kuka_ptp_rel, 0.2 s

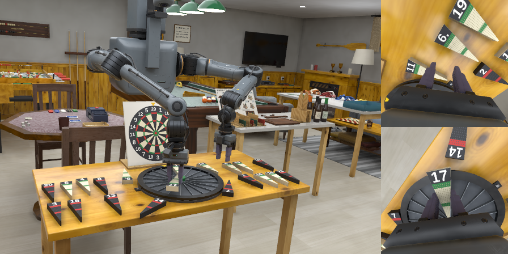R joints 94 6 -126 69 -55 14 13, 574 -74 70, 5 2 -100, -58 -81 -4, 31. L joints 84 54 -108 115 -71 -13 82, 393 271 71, 1 0 -100, 92 39 1, 42. Torso joints 763. Base. Camera 1705 -656 586, -85 48 -23, 47 88 7

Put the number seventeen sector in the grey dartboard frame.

R: PTP_REL {A1 -1.08, A2 -6.54, A3 -0.30, A4 -5.08, A5 0.19, A6 1.76, A7 -18.29}
R: GRIP(26.7)
L: PTP_REL {A1 -1.31, A2 4.71, A3 1.53, A4 -1.73, A5 0.08, A6 0.47, A7 13.16}
SET_torso({t1 1.5})
